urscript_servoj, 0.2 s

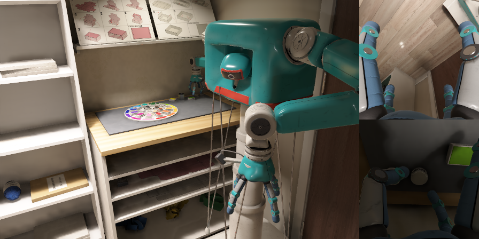R joints -39 41 73 53 48 -88 -46, -168 -781 45, 0 0 -100, 74 -67 0, 43, tips 0 -28 123, 92 0 112, 0 28 124, -96 0 108. L joints 22 80 -39 116 -106 78 -50, 343 424 108, 0 0 -100, 0 -100 0, 126, tips 0 73 123, 73 0 123, 0 -73 123, -73 0 123. Torso joints 528. Base. Camera 753 869 550, -40 -85 -35, -90 44 -4
servoj([-0.6794, 0.7226, 1.2694, 0.9275, 0.8442, -1.5297, -0.7956]) # right
rq_move(168) # right
set_thumb([0.000, -0.028, 0.123]) # right
set_index([0.092, 0.000, 0.112]) # right
set_middle([0.000, 0.028, 0.124]) # right
set_ring([-0.096, 0.000, 0.108]) # right
servoj([0.3844, 1.3911, -0.6870, 2.0302, -1.8522, 1.3534, -0.8810]) # left
rq_move(0) # left
set_thumb([0.000, 0.073, 0.123]) # left
set_index([0.073, 0.000, 0.123]) # left
set_middle([0.000, -0.073, 0.123]) # left
set_ring([-0.073, 0.000, 0.123]) # left
set_torso([0.528])
set_base([0.000, 0.000, 0.0000])

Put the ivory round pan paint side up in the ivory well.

servoj([-0.6732, 0.7219, 1.2632, 0.9198, 0.8395, -1.5201, -0.7972]) # right
set_index([0.094, 0.000, 0.111]) # right
